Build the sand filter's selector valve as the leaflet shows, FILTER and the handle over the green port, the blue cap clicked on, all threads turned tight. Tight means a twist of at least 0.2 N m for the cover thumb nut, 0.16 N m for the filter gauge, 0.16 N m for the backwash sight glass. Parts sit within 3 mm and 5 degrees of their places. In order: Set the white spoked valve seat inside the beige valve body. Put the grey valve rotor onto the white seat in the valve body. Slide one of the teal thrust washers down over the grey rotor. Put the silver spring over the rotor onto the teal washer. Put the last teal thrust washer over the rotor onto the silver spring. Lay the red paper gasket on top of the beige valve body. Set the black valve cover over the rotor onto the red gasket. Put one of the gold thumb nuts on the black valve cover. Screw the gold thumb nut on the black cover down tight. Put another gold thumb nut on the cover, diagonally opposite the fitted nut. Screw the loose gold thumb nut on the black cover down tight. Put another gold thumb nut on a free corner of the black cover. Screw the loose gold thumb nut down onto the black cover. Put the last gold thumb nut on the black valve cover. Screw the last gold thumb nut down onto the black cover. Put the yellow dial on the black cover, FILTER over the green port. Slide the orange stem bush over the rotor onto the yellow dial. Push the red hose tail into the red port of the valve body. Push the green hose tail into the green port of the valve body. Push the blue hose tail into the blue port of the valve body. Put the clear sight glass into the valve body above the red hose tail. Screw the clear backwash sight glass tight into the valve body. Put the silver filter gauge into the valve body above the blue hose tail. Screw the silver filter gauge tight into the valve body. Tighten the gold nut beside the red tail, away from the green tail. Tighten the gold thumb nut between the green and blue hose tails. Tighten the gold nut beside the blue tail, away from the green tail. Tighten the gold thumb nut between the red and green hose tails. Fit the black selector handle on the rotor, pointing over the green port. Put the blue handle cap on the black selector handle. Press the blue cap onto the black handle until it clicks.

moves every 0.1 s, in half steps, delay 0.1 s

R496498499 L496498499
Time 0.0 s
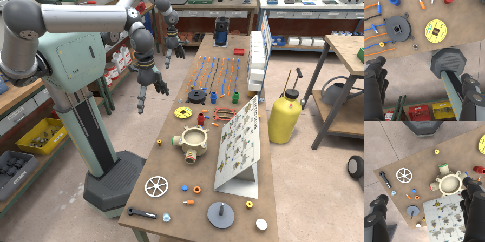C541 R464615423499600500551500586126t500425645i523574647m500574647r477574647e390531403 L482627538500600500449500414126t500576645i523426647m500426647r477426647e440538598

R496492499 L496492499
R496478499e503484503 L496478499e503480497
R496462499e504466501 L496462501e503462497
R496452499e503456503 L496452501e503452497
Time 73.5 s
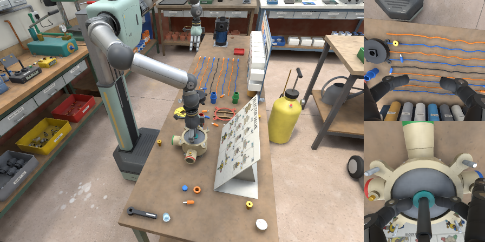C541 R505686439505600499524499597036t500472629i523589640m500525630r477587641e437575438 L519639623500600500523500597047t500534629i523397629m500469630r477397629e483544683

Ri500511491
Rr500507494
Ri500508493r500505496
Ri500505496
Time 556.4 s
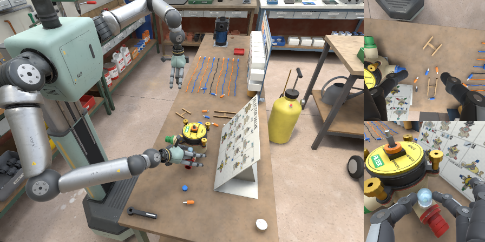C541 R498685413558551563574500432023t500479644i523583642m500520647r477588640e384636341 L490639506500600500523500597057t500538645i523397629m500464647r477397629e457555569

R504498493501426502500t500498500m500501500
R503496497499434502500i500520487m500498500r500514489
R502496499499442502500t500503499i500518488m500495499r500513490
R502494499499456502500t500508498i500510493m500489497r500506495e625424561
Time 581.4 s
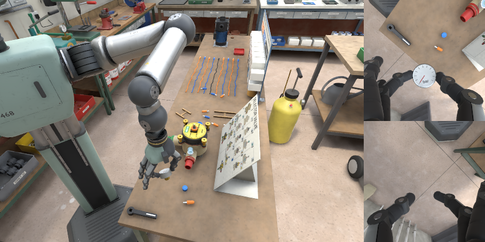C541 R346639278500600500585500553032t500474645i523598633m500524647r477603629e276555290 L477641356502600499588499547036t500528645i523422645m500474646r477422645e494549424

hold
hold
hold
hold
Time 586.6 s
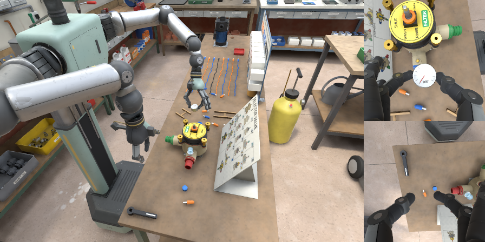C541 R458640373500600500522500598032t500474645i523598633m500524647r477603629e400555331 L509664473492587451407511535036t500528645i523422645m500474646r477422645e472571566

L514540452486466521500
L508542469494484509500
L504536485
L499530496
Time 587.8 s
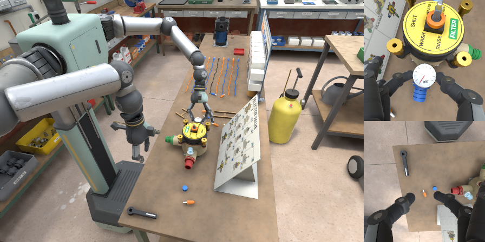C541 R458640373500600500522500598032t500474645i523598633m500524647r477603629e400555331 L512676463492581443401499513036t500528645i523422645m500474646r477422645e474584558

hold
hold
L497506503499500498500t500480494m500529489
L497512505t500479493m500531488
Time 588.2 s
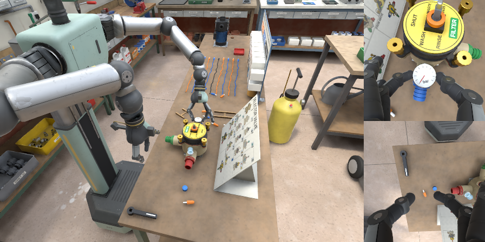C541 R458639373500600500522500598032t500474645i523598633m500524647r477603629e400555331 L513676463492581442401499513036t500528645i523422645m500474646r477422645e474584559

L495514503m500532487
L498508501
L498506501
L498504501
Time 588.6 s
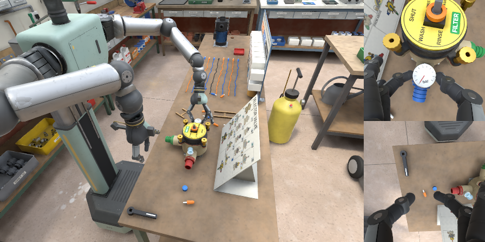C541 R458639373500600500522500598032t500474645i523598633m500524647r477603629e400555331 L512679464492581442401500513035t500527645i523422645m500474646r477422645e474586559

L498502499
hold
L498498501
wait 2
L498500501
L498504501
hold
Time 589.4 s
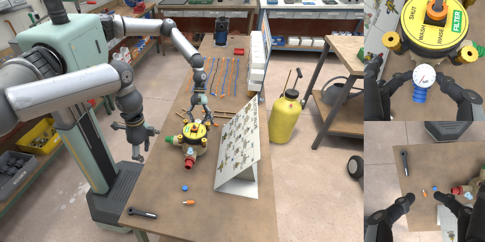C541 R458639373500600500522500598032t500474645i523598633m500524647r477603629e400555331 L512680464492581442401500513035t500527645i523422645m500474646r477422645e474587559

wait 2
L498502501t500489497m500517495
L498500501t500499500m500501500
L498500501501500498500t500501500m500499500
hold
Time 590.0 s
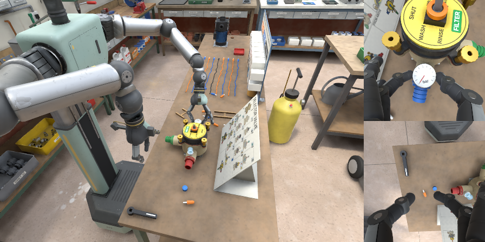C541 R458640373500600500522500598032t500474645i523598633m500524647r477603629e400555331 L512680464492581442401500513036t500528645i523422645m500474646r477422645e474587559

Lt500501500m500499500
Lt500501500
L498498499t500503500m500498500
Lt500503500m500497500
Lm500498500
Li500490495r500490495
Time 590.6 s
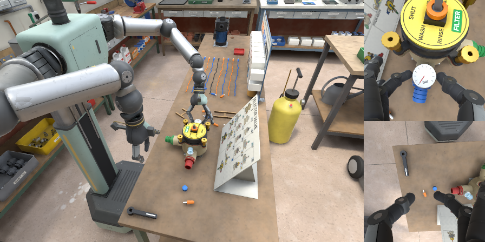C541 R458640373500600500522500598032t500474645i523598633m500524647r477603629e400555331 L512680464493581442401501513043t500531645i523422645m500470647r477422645e474587559

L495500503490486499500i500485491m500499500r500483491
L493502502474462495500t500501500i500484491r500483490e463534563
L490504506465444493500i500487491r500486490
L488502505461440492500i500489491r500490492
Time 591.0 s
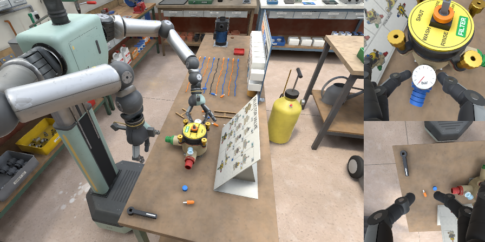C541 R458640373500600500522500598032t500474645i523598633m500524647r477603629e400555331 L512681464506574433400503495045t500532645i523407637m500469647r477407637e470590565

L489502503459440491500i500494495r500492494
L490502499459438491500i500497497
L494502500469450494500e461554517
L496500501482474497500i500496496
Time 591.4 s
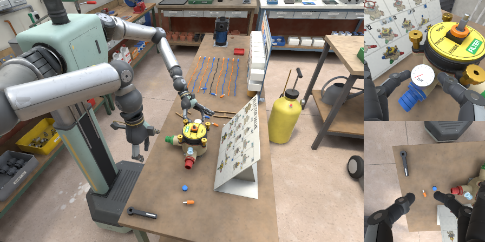C541 R458639373500600500522500598032t500474645i523598633m500524647r477603629e400555331 L511681464541553426412501452046t500533645i523403634m500468647r477398630e456603578

L498498499i500497498
hold
hold
Li500495496
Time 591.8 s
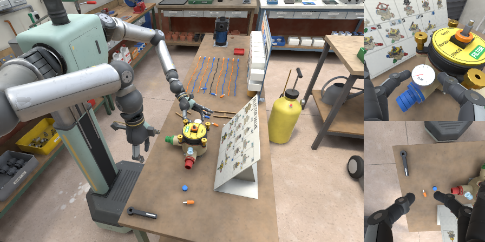C541 R458640373500600500522500598032t500474645i523598633m500524647r477603629e400555331 L511681464547549426416499446046t500533645i523402633m500468647r477398629e454607579

Lt500499500m500502500
L500500500501500498500t500495500m500505500
L502502501503502497500
L499500502502500499500m500505500
L499498502500504500500t500499500i500499499m500504499
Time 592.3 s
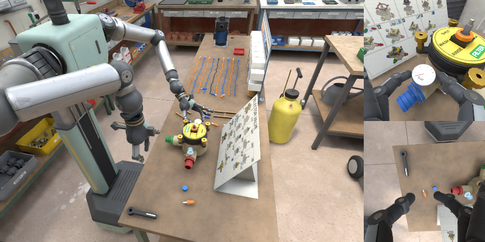C541 R458639373500600500522500598032t500474645i523598633m500524647r477603629e400555331 L512682464547549426415501447041t500530645i523399630m500471647r477398630e454607579

L504500501500536500500t500495498i500502501m500510497r500503502
L508500502501570498500t500491497i500505504m500516495r500506505e537466477
L510500503502586501500i500507506r500506505e557462449
L510500503502590501500t500490498i500506504m500516496r500506505e572464415
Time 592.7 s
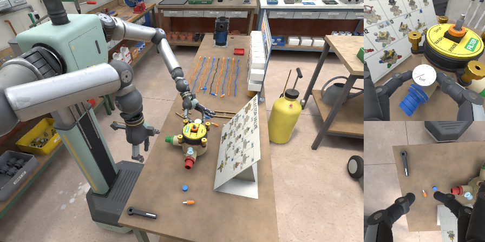C541 R458639373500600500522500598032t500474645i523598633m500524647r477603629e400555331 L512682464527549417405502470037t500528644i523403634m500473646r477400632e458603577

L510498503502588501500i500504503r500506505
L508496502502572501500i500503502m500514497r500507505
L506496502502550499500t500492498i500503502m500511497r500504503
L503496503502526499500t500497499i500501500m500503499r500499499
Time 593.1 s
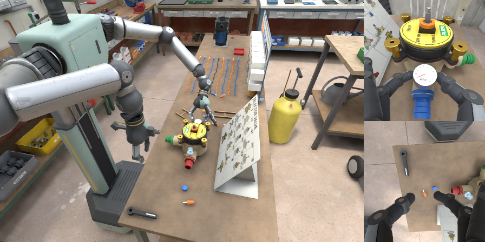C541 R458640373500600500522500598032t500474645i523598633m500524647r477603629e400555331 L513682464474549417405501530036t500529645i523409638m500475646r477407637e472597557

L499496504502504499500t500500499i500498499m500499500r500496497
L493500504500470500500m500499500r500496497
L489502503498438499500t500500499m500499500
L487500503498422499500t500501500m500499500e428532620
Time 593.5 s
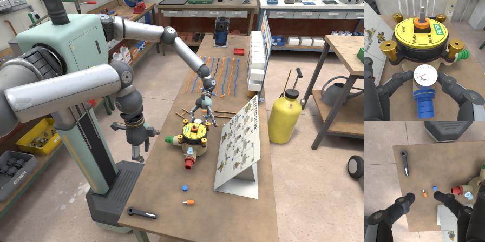C541 R458640373500600500522500598032t500474645i523598633m500524647r477603629e400555331 L513682464473550418405501532039t500530644i523408638m500473646r477406636e473596556

L485496500498412499500m500499499e424532600
L486494496496410499500t500500501i500489491m500499500r500492493e434536570
L488494497496422499500e453536537
L491496496498442501500t500497500i500492493m500506500r500495496
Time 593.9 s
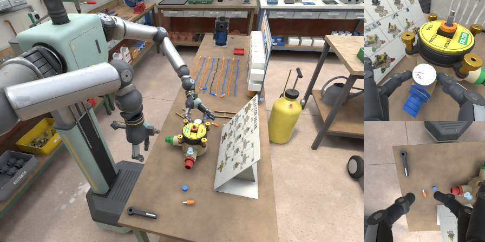C541 R458639374500600500522500598032t500474645i523598633m500524647r477603629e400555331 L512682465525550417404502472042t500531644i523407637m500471646r477404635e458603577

L494498498498466501500t500492498i500501500m500513497r500504503
L498500499498492499500t500490498i500506505m500517496r500506505
L502500501501534498500t500491498i500506505r500506505
L505500503502570499500t500490498i500506505m500516496r500506505
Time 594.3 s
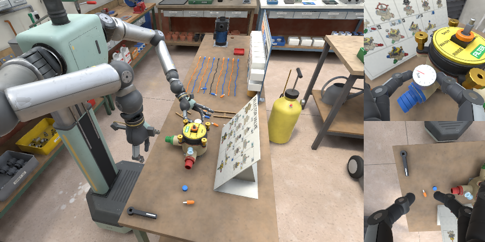C541 R458640373500600500522500598032t500474645i523598633m500524647r477603629e400555331 L512681464546549426415501448037t500529644i523401632m500474646r477402633e454607579

L507502504502586501500i500506505r500507505e559462449
L510502503502592501500i500507505e576462412
L510502503504588501500i500507504r500505503e583466381
L508500502504570501500i500504503r500505503
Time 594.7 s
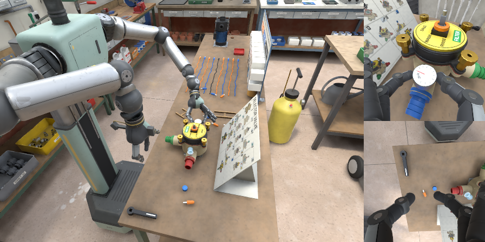C541 R458639374500600500522500598032t500474645i523598633m500524647r477603629e400555331 L513682464499549413400502503037t500528645i523408638m500474646r477410639e464600570

L506498502502550501500t500492498m500512497
L503498503502528499500t500497499i500498499m500504499r500500501
L499498504501506498500t500500499i500498499m500499500r500497498
L493502504500470500500t500500499r500497498
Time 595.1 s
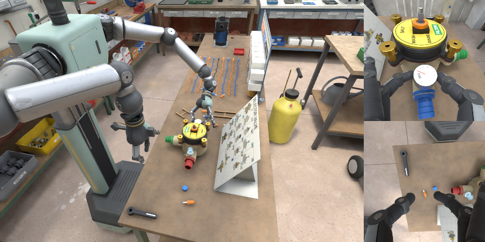C541 R458640373500600500522500598032t500474645i523598633m500524647r477603629e400555331 L513682464466550420409501540037t500530645i523411640m500475646r477413641e475596550

L489502503500438500500t500500499m500499500
L486498505498422499500t500501500m500499500e425530623
L485494500496412499500m500498500e424532600
L486494496496410499500t500500501i500488490m500499500r500487490
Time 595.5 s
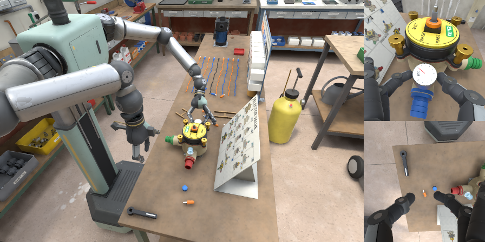C541 R458639373500600500522500598032t500474645i523598633m500524647r477603629e400555331 L512682465497550414400501505040t500530644i523410639m500472646r477411639e465600569

L488494497498422501500
L492496498498440501500t500496500i500491492m500507499r500490492
L494498498498466499500t500492498i500501501m500514497r500501501
L496500499498494499500t500489497i500506505m500518495r500506505
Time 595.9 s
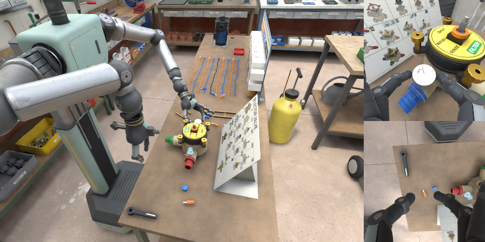C541 R458639373500600500522500598032t500474645i523598633m500524647r477603629e400555331 L512681464543549424413501451041t500530645i523400631m500471646r477399631e453607579

L502500501501536498500
L506500502502572499500t500490498i500506505m500517496r500506505e542462474
L510502503502590501500i500507505r500507505
L510502503502594501500i500507504r500507505
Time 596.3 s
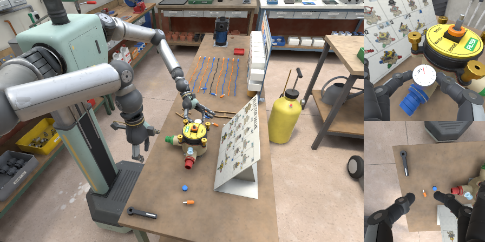C541 R458639374500600500522500598032t500474645i523598633m500524647r477603629e400555331 L512682464527549417404502471036t500528644i523405636m500474646r477405636e456605578

L510502501504588501500i500505503r500504503
L508500500504570501500i500505503r500504502
L504498501502546501500t500493498m500511497r500502501
L501498502502524499500t500497499i500501500m500503499r500499500
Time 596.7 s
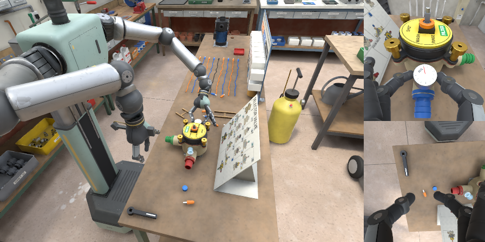C541 R458640373500600500522500598032t500474645i523598633m500524647r477603629e400555331 L513682464474549417405501531036t500529645i523412640m500475646r477411640e472598556

L499498502t500499500i500498499m500499500
L499498502500502500500t500500499i500497498m500499500
Lm500499500
Lt500501500m500499500
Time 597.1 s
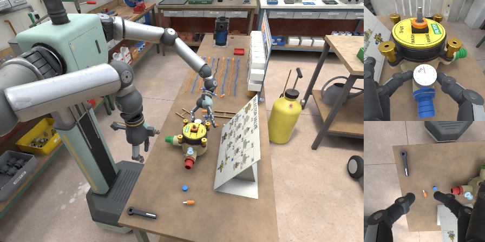C541 R458639373500600500522500598032t500474645i523598633m500524647r477603629e400555331 L513681464465550421409501541039t500530645i523412640m500473646r477411640e475597549

L498498501t500502500m500497500
hold
L496498501500494500500m500498500
L490502499498464501500i500497498m500499500r500496497
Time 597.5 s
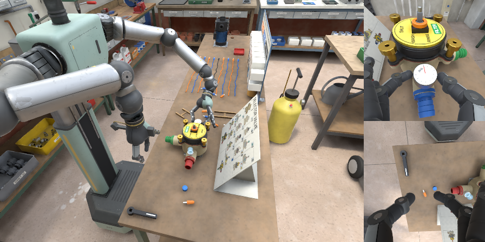C541 R458640373500600500522500598032t500474645i523598633m500524647r477603629e400555331 L513682464465550421409501541043t500532645i523412640m500471647r477412641e475597549

L485504502497436503500i500493495m500499500r500492494
L484498506496420501500i500492494
L487494503496412499500i500491493e413540604
L488494499498410501500t500498500i500491493m500502500r500489491e429536568
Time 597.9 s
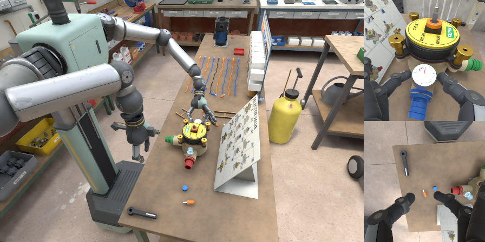C541 R458639373500600500522500598032t500474645i523598633m500524647r477603629e400555331 L512682464497549413400500503044t500532645i523407636m500470647r477409638e462604570

L491494496498424501500t500496500m500505500e452532535
L492498498498442501500m500501500
L496498499498468501500t500499500m500502499
L496500499500496500500t500497499i500502502m500507498r500498498
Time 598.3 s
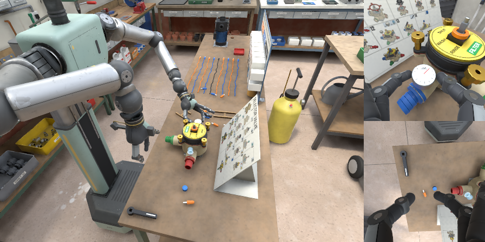C541 R458639373500600500522500598032t500474645i523598633m500524647r477603629e400555331 L512682464543548424413499450041t500530645i523398629m500471647r477401632e451610580

L502500501501540498500t500493498i500506505m500513496r500502501
L506500502501576498500t500491498m500516496r500505504
L508500502501588498500i500506505r500506505
L508500502502586501500t500491498i500506505m500516496r500505503
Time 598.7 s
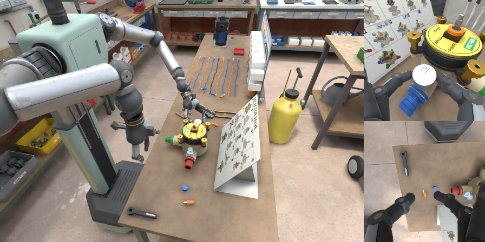C541 R458639374500600500522500598032t500474645i523598633m500524647r477603629e400555331 L512682464524548416404500473037t500528644i523402633m500473645r477405635e454608578

L506498500502582501500t500490498i500506505r500503502
L504496499502566501500i500507505r500502502
L502496501501548498500t500493499i500503502m500511498r500503502
L500494500501528498500t500497499i500498499m500504499r500501501
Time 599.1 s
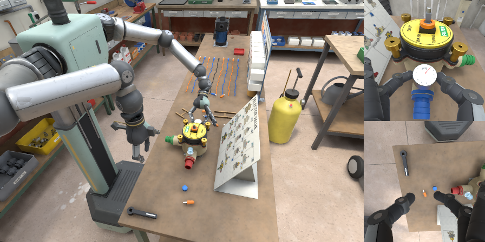C541 R458640373500600500522500598032t500474645i523598633m500524647r477603629e400555331 L513682464475548416404500529036t500528644i523408638m500474646r477409639e470601557

L498496501500506500500t500500499i500495497m500499500r500499499
L491500502500472500500t500501500r500497498
L487500503500444500500m500499500r500496497
L488498505500426500500t500501500m500499500r500496497e416544623
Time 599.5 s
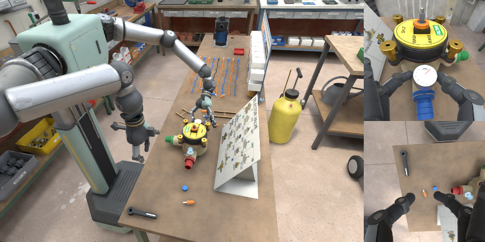C541 R458640373500600500522500598032t500474645i523598633m500524647r477603629e400555331 L513682464472548417405501532039t500530644i523407637m500473646r477412641e471601555

L489498501499414502500e408542606
L488496499498408501500t500499500i500492493m500499500r500486489e415542579
L488496499498418501500t500499500m500501500e436538547
L492496498498436501500t500496500i500495496m500507499r500489491e460532519
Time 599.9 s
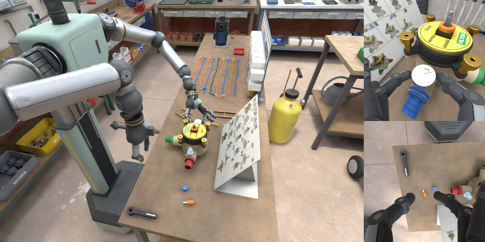C541 R458639374500600500522500598032t500474645i523598633m500524647r477603629e400555331 L512682464523549416403500474042t500530644i523405635m500470646r477410639e453610578

L496498499498462501500t500492498i500504503m500514497r500498498
L496500499498488499500t500490498m500517496r500504503
L500500500501530498500i500506505m500515496r500506504
L505500503501570498500t500490498i500506505m500516496r500505503
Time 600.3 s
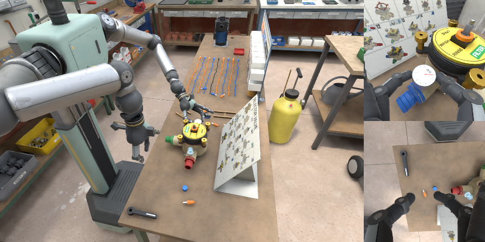C541 R458640373500600500522500598032t500474645i523598633m500524647r477603629e400555331 L512682464546548425415499447037t500528644i523403634m500473646r477405635e448614580

L507502504501588498500i500507505r500503502
L508502502502586501500
L506500500502582501500i500504503
L506498500502570501500i500505503
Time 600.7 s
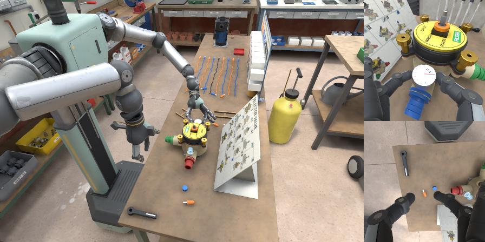C541 R458639374500600500522500598032t500474645i523598633m500524647r477603629e400555331 L512682464500548412400501501036t500527644i523410639m500473646r477413642e460608571

L504498499502554499500m500514497
L502496501502534499500t500496499i500502501m500506499r500499499
Lt500499500i500497498m500499500r500499500
L494500500500482500500t500500499
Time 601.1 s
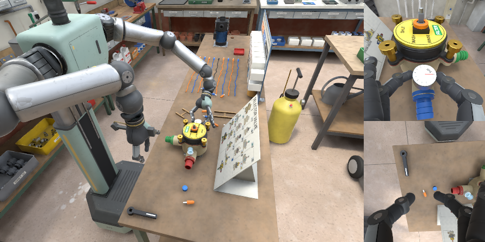C541 R458640373500600500522500598032t500474645i523598633m500524647r477603629e400555331 L513682464466548419408501539037t500528645i523415642m500473646r477414642e473601549

L489502501500452500500t500501500m500499500r500498499
L488500505500434500500m500499500
L489496503498420499500t500502500i500498499m500498500r500499499e404548616
L490496499498410499500t500502500e406542591
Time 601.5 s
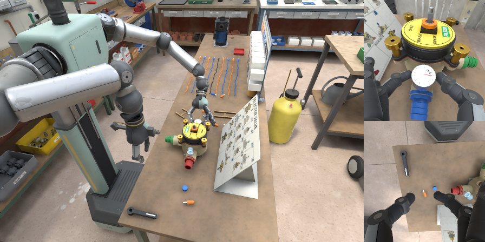C541 R458639373500600500522500598032t500474645i523598633m500524647r477603629e400555331 L512682464489549413401500513041t500529645i523411640m500470647r477413641e463608566

L488494497498412501500t500499500i500487490m500501500r500484488e423540559
L490496497498428501500t500496499i500490492m500507499r500485489
L494498498498454501500t500492498i500493495m500513497r500493495
L496500499498478501500t500489497i500502502m500517495r500503502
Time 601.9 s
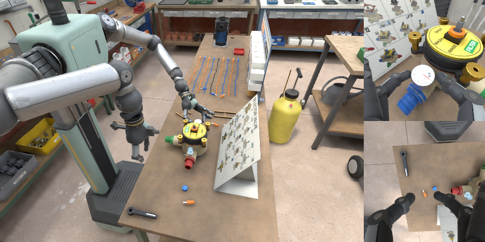C541 R458639373500600500522500598032t500474645i523598633m500524647r477603629e400555331 L512681464539549422411500455041t500529645i523402634m500470646r477403634e447616580

L500502500500514500500i500506505m500516496r500506505
L504502501501558498500t500490498i500508506r500506505
L507502504501586496500i500507505r500507505
L508502502501588498500r500505503
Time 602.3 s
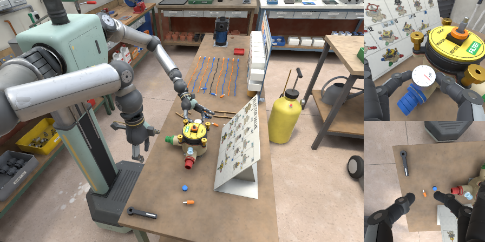C541 R458639373500600500522500598032t500474645i523598633m500524647r477603629e400555331 L512682464532548418407500463036t500527644i523405636m500473646r477406636e448615580

L506502500502582501500i500505503r500503502
L506500500502574501500i500505503r500504502
L504498499502560501500i500505503r500505503
L504496501502542499500t500494499i500501501m500509498r500503502
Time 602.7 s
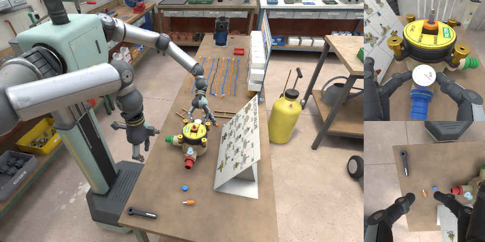C541 R458640373500600500522500598032t500474645i523598633m500524647r477603629e400555331 L513682464481547414403501522036t500527644i523412640m500473646r477411640e466607561

L502496501502522499500t500499500i500498499m500501500r500498499
Lt500500499i500497498m500499500
Lt500500499r500497498
Lt500500499m500498500
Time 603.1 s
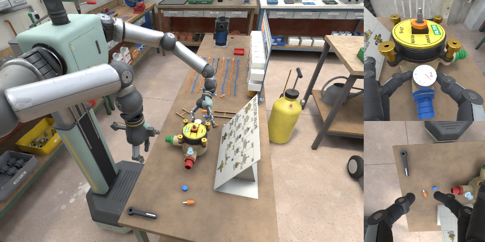C541 R458640373500600500522500598032t500474645i523598633m500524647r477603629e400555331 L513682464465548420409501541039t500529645i523412641m500473646r477413641e474602547

hold
Lt500501500m500498500
L494500500500492500500m500499500
L490502499499468502500
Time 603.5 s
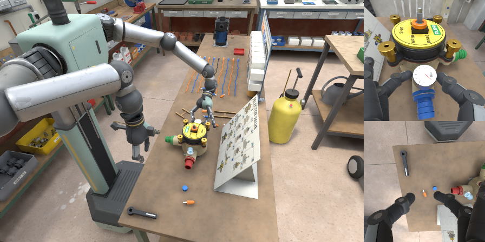C541 R458640373500600500522500598032t500474645i523598633m500524647r477603629e400555331 L513682464465548420408501540042t500530644i523411640m500471646r477411640e474602547

L489502501498448501500
L492498506498438499500t500501500i500497498r500497498
L491496504498426499500i500493495r500493495e403548603
L488496499498412501500t500501501i500489492r500489492e401544586
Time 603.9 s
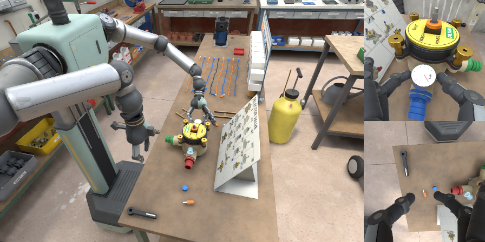C541 R458639373500600500522500598032t500474645i523598633m500524647r477603629e400555331 L512682464497548413400500503042t500531644i523410639m500470646r477410639e461611567

L488494497498414501500t500497501i500489491r500489491e418540555
L490494497498430501500t500499500i500493494m500503500
L494496498498454501500t500495499i500499499m500509499r500498498
Lt500492498i500503502m500515497r500503502
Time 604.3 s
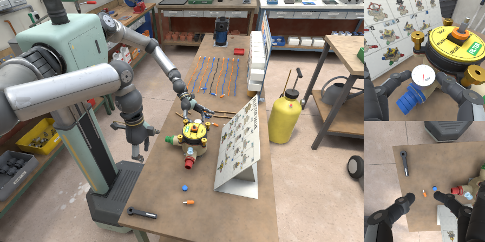C541 R458639373500600500522500598032t500474645i523598633m500524647r477603629e400555331 L512682464543548424413499450042t500530645i523401632m500470646r477400632e443619580

L501502498501520498500t500491498i500505504m500516496r500505504
L504502501501562496500t500490498i500506504m500517496r500506505
L506502502501584498500t500490498i500504503r500504503
L506502502500584500500i500502502r500503502
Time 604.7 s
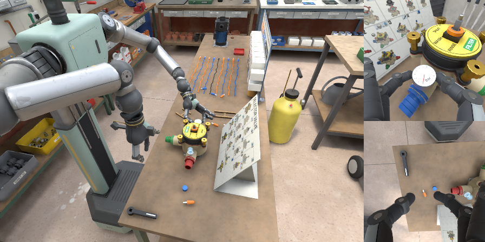C541 R458639374500600500522500598032t500474645i523598633m500524647r477603629e400555331 L512682465525548416404500472036t500527644i523409639m500473646r477408638e446618579

L506502502502580501500
L506500500502572501500r500502501
L504498499502556499500i500501500r500502501
L504496501502540499500t500494499m500510498
